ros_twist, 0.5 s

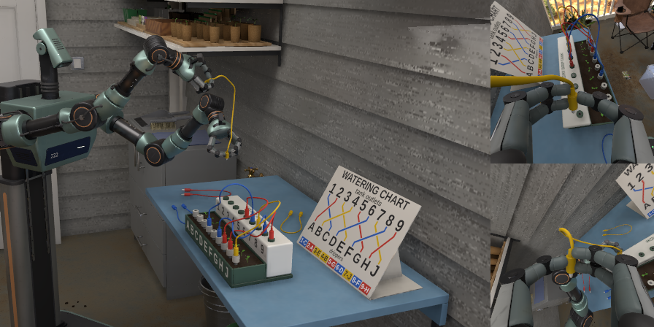R 679 104 532, 37 79 -49, 36 -61 -71, 5, tips 0 -14 129, 12 7 130, -12 10 131. L 732 134 278, 59 -51 -63, -75 -64 -18, 7, tips 0 14 129, 12 -10 130, -12 -11 130. Base. Camera 1704 -1625 842, -44 85 -28, 89 46 2

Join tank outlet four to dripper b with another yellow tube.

right_twist: {linear: {x: 0.035, y: -0.162, z: -0.219}, angular: {x: 0.12, y: -0.51, z: 0.62}}
right_gripper: {position: 0.000}
right_thumb: {thumb_x: 0.000, thumb_y: 0.000, thumb_z: 0.000}
right_index: {index_x: 0.000, index_y: 0.000, index_z: 0.000}
right_middle: {middle_x: 0.000, middle_y: 0.000, middle_z: 0.000}
left_twist: {linear: {x: 0.082, y: -0.090, z: -0.116}, angular: {x: -0.50, y: -0.44, z: 0.37}}
left_gripper: {position: 0.000}
left_thumb: {thumb_x: 0.000, thumb_y: -0.004, thumb_z: -0.002}
left_index: {index_x: 0.000, index_y: 0.004, index_z: -0.002}
left_middle: {middle_x: 0.000, middle_y: 0.005, middle_z: -0.002}
cmd_vel: {linear: {x: 0.000, y: 0.000}, angular: {z: 0.000}}
